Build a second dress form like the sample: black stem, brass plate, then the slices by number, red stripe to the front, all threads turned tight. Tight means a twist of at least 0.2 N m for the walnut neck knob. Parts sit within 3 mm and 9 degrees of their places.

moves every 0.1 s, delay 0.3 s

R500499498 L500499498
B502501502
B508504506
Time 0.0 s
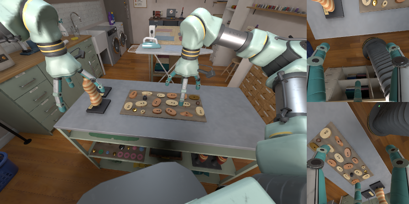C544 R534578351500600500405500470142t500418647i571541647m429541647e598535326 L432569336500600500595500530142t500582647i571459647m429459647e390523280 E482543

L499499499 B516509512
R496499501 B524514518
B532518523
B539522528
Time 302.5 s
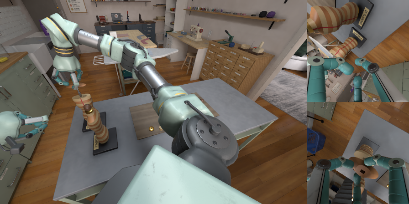C543 R405579365476597493593525529032t500481631i524511633m476511633e486542359 L397590316511577563487564424009t500500647i517491608m484490608e389581218 E441542

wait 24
R500501497501499499500
R500504496501498498500
R499507496502498497500
R499510496501498497500
R499514497
R500517498
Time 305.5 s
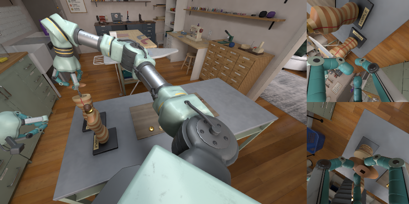C543 R405579365477597494593523530032t500481631i524511633m476511633e485542358 L397590316511577563487564424009t500500647i517491608m484490608e389581218 E441542

R501521498
R502522499
R501522498
R501520498
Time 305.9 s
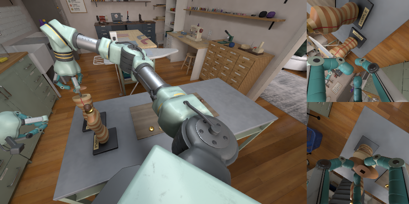C543 R404585365480598494593521532032t500481631i524511633m476511633e484545358 L397590316511577563487564424009t500500647i517491608m484490608e389581218 E441542

R501514498i496499499m504499498
R501509499t500501500m504499499
hold
R500506499
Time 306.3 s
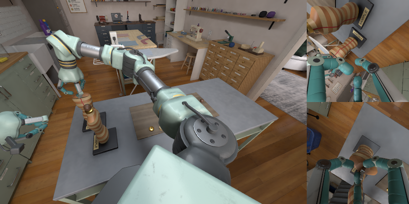C543 R404593365480598494593521531026t500481631i518510629m479511631e485550359 L397590316511577563487564424009t500500647i517491608m484490608e389581218 E441542

Rm504500499
hold
hold
R500502498t500499501i501502504m503501500
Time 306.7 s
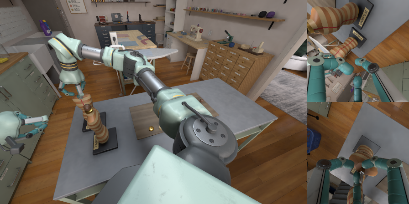C542 R404593365480598494593521531024t500482631i518508628m479509631e485550360 L397590316511577563487564424009t500500647i517491608m484490608e388581219 E441542

R501500498t500492503i505505506m498504502
R501499498t500486505i511508508m492507505
R501498498t500485503i513509508m490508505
Rt500490502i516510509
R502499499500500500500i516510508
Ri516511507
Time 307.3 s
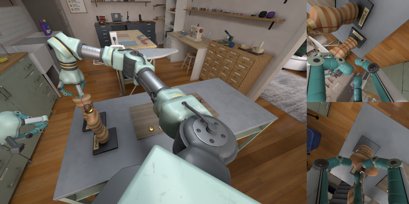C543 R404592365480598494593521532040t500470635i520511631m473515635e485550360 L397590316511577563487564424009t500500647i517491608m484490608e389581219 E441542

R502501501i517511507
R501494500i502501500
R501487498i495497498
R501478497i493496498
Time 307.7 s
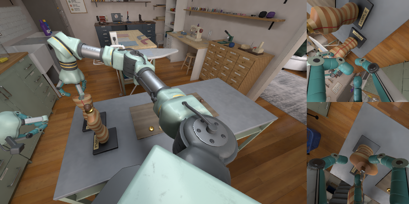C543 R405593365480598495593520532058t500465636i534520638m469518637e485549360 L397590316511577563487564424009t500500647i517491608m484490608e389581219 E441542

R503472496t500499501
R510472496500498500500
R519479496500496500500t500501499i496497496m504498496
R532495495500493500500t500504496i495497495
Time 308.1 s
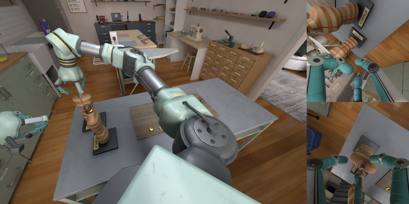C543 R405588365480598494593521532056t500465636i532519637m469518637e485548359 L397590316511577563487564424009t500500647i517491608m484490608e389581218 E441542

R543510493500491500500m504498497e537516517
R553522492500490500500i497498499m503498499
R559529491499489500500t500502499i498499500
R561531491499488500500
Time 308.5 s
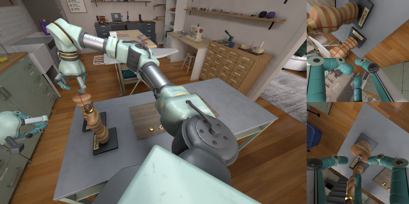C543 R412583364480598493591521537049t500467634i528516633m472516633e490544361 L397590316511577563487564424009t500500647i517491608m484490608e389581218 E441542

R561532490499488500500t500499501i499499499m501499499
R560533489499488500500t500501500i496497498m504498498
R560533489499488500500i499500500m501500500
R560533490499487500500t500501499i498499499m502499499
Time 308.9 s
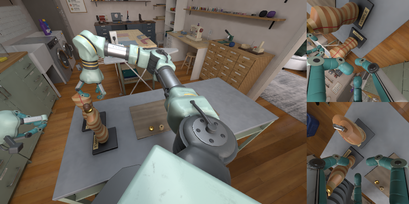C543 R432592361481598491585522548044t500469633i525515633m475515633e509551368 L397589316511577563487564424009t500500647i517491608m484490608e388580218 E441542

R561533491499487500500t500502499i497498499m503498499
R561533491499488500500t500501500i502501501m498501501
R561533491499488500500
R561533490499488500500i503502501m497502501
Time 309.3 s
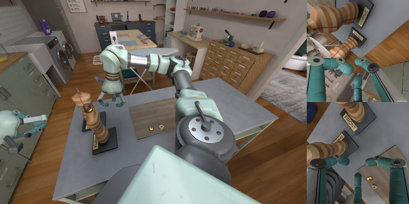C543 R455606357482597487575522562039t500470632i523513631m477513632e535559369 L397589316511577563487564424009t500500647i517491608m484490608e388580218 E441542

R560532491499488500500
R561532491500488500500
R560532491500488500500
R561533491500488500500
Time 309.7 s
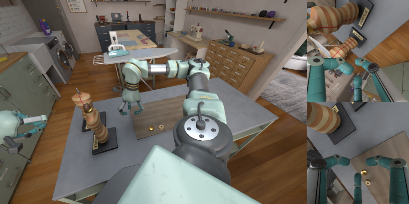C543 R476618354484597483565523572042t500471633i525514633m475515633e556559364 L397589316511577563487564424009t500500647i517491608m484490608e388580218 E441542

R560532491499488500500
R556530492499489499500
R549526492499490499500
R536519494500493500500
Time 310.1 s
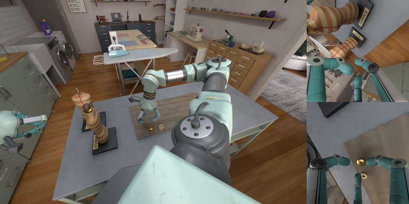C543 R497630352486597481554524581042t500471633i525515632m475515633e573554357 L397589316511577563487564424009t500500647i517491608m484490608e388580218 E441542

R525512496500495500500
R513505497
hold
hold
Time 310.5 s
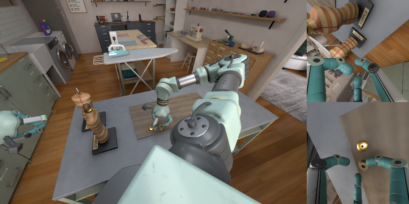C543 R511638350488597479546524585042t500471633i525515632m475515633e581550351 L396589316511577563487564424009t500500647i517491608m484490608e388580218 E441542

R500499499
hold
hold
hold
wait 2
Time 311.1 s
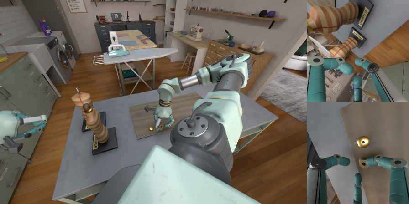C543 R512639349489597479545524586042t500471633i525515632m475515633e581549351 L397589316511577563487564424009t500500647i517491608m484490608e388580218 E441542

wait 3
R500499499
hold
hold
R500503499
R501508499500501500500
R501516499
R501519499500502500500
R500517499
R500511499
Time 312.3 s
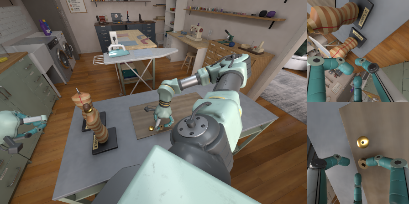C543 R512640350489597479546524586042t500471633i525515632m475515633e581550351 L397589316511577563487564424009t500500647i517491608m484490608e388580218 E441542

R500505499
hold
hold
Rt500505500i497498500m504498500
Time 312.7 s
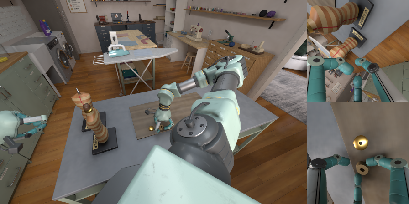C543 R512646350489597479547524585042t500471633i525515632m475515633e579552353 L397589316511577563487564424009t500500647i517491608m484490608e388580218 E441542

R500499499t500513500i490494500m510494500
R500500499i490494500m510494500
Rt500504500i495497500m505497500
Rt500496498i498500497m502500497
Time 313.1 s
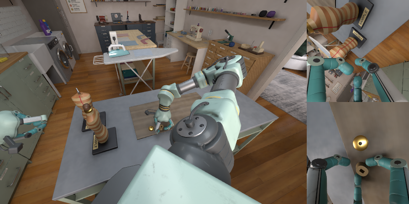C543 R512647350488597479547524585038t500473633i524514632m476514633e579552353 L397589316511577563487564424009t500500647i517491608m484490608e388580218 E441542

Rt500496498i496500496m504500496
hold
Ri496500498
hold
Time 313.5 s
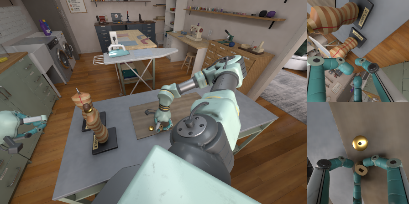C543 R512647350488597479547524585029t500479632i521510633m479510633e578552353 L397589316511577563487564424009t500500647i517491608m484490608e388580218 E441542

hold
hold
hold
hold
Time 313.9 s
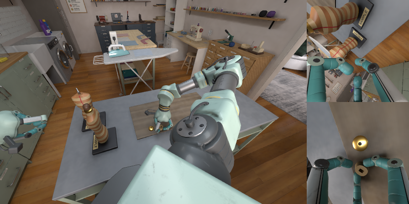C543 R512647350489597479547524585029t500479631i521510632m479510632e578552353 L397589316511577563487564424009t500500647i517491608m484490608e388580218 E441542

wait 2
R501497498
R500494498
R499488499
R497482499
R490473500500503501500
R481467501500505500500
R468462503500509500500
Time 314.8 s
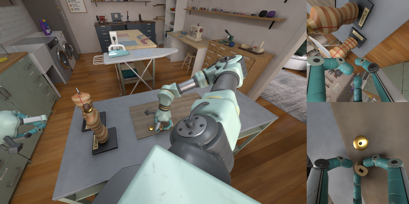C543 R512645350489597479547524585029t500478631i521510632m479510632e579551353 L397589316511577563487564424009t500500647i517491608m484490608e388580218 E441542

R458460504500511500500
R450459506500513500500
R448459506500514500500
R446459506500515500500
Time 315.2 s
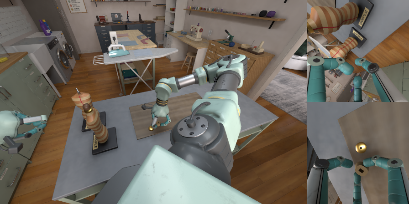C543 R505634351487597480553524581029t500478631i521510632m479510632e577552354 L396589316511577563487564424009t500500647i517491608m484490608e388580219 E441542

R446459506500515500500e455512522
R446459506500514500500e451508521
R447459506500514500500e448504519
R447460505501514501500
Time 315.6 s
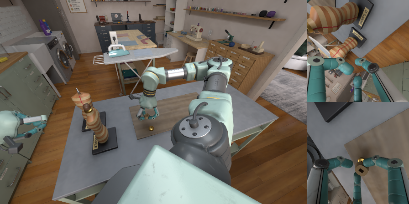C543 R487620354484597482566524571029t500478631i521510632m479510632e565557361 L397589316511577563487564424009t500500647i517491608m484490608e388580218 E441542

R447460505501515500500
R447459506501514500500
R447458506500514500500
R447459506500514501500
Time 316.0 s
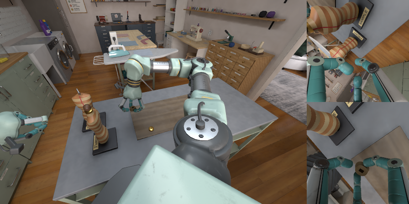C543 R470609356481597484576524560029t500478631i521510632m479510632e551559366 L397590316511577563487564424009t500500647i517491608m484490608e388581218 E441542

R447459506500515501500
R447461506501514500500
R447464506501513500500
R447470505501510500500
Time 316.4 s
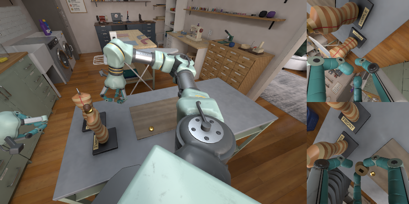C543 R451595359479597488585524546029t500478631i521510632m479510632e532556369 L397590316511577563487564424009t500500647i517491608m484490608e388581218 E441542

R448477505500507501500
R448485505501504501500
R449491505
R452494504
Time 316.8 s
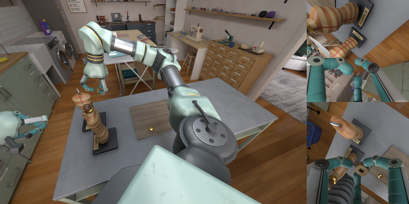C543 R430582362478597492592524531029t500478631i521510632m479510632e508548367 L397590316511577563487564424009t500500647i517491608m484490608e388581218 E441542

R458495504
R468496502
R479497501
R490498500
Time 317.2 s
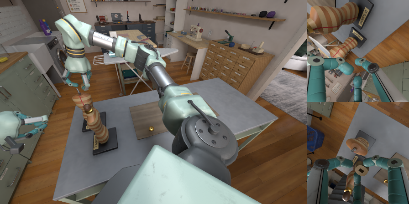C543 R415579364477597492593524529029t500478631i521510632m479510632e495545363 L397590316511577563487564424009t500500647i517491608m484490608e388581218 E441542

hold
R500498498500500500500
R501499498
hold
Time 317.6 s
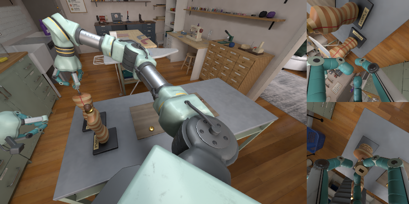C543 R405578366477597493593524529029t500478631i521510632m479510632e486543359 L397590316511577563487564424009t500500647i517491608m484490608e389581218 E441542

hold
hold
R501498498
hold
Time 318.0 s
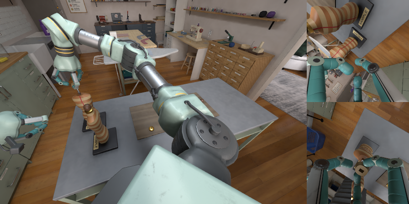C543 R405579365477597493593524529029t500478631i521510632m479510632e486543359 L397590316511577563487564424009t500500647i517491608m484490608e389581218 E441542

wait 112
R501501497501499499500
R500504496501498498500
R500509496502497497500
R500512496
R500517497501499498500
R501520497
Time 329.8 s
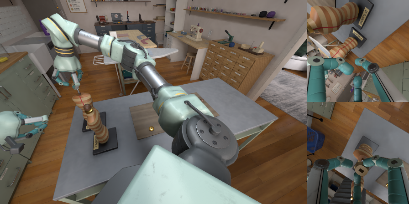C543 R405579365478597493592523530029t500478631i521510632m479510632e485543358 L397590316511577563487564424009t500500647i517491608m484490608e389581218 E441542

R501522498
R501521498
R501516499
R501510498
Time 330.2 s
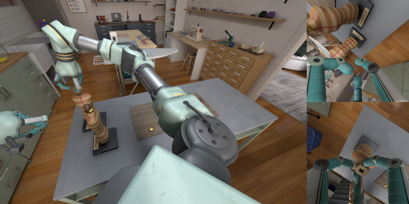C543 R405586365481598494592520532029t500478631i521510632m479510632e485546359 L397590316511577563487564424009t500500647i517491608m484490608e389581218 E441542

R501504498
hold
hold
hold
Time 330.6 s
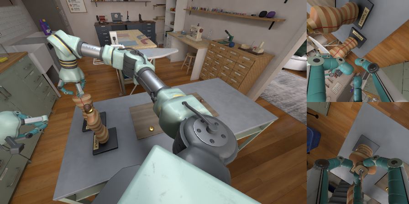C543 R405592365481598494593520532029t500478631i521510632m479510632e485549359 L397590316511577563487564424009t500500647i517491608m484490608e389581218 E441542

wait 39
Rt500497501i499502500m501502500
Rt500493502i503504501m496504501
Rt500491502i505505501m494505501
Ri506506501m494505501
Ri507506501
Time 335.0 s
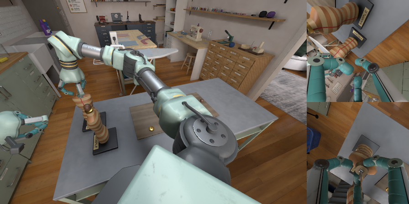C543 R405592365481598494592520532031t500477631i521510632m479510632e485550359 L397590316511577563487564424009t500500647i517491608m484490608e389581218 E441542

Ri503502501m498501500
hold
R501497498i499499500
R501493498
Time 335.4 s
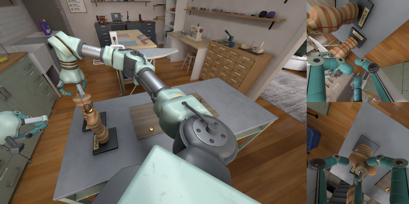C543 R405592365481598494593520532047t500469633i528516633m473516633e485550359 L397590316511577563487564424009t500500647i517491608m484490608e389581218 E441542

R501487498
R501479498
R505474497
R513477496501500499500
R523486495t500499500
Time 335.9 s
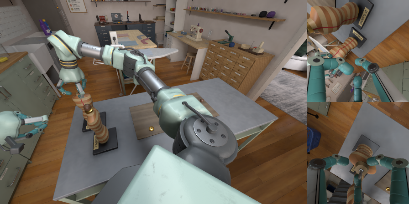C543 R405591365481598494593520532046t500469633i527516633m473515633e485549359 L397590316511577563487564424009t500500647i517491608m484490608e389581218 E441542

R536503493501501498500t500501500i497498499m503498499
R546518492501502497500t500502500i498499500m502499500
R553530491501502496500t500501499i497498499m503499499e544526518
R556534491501502496500t500499500i500500501m500500501
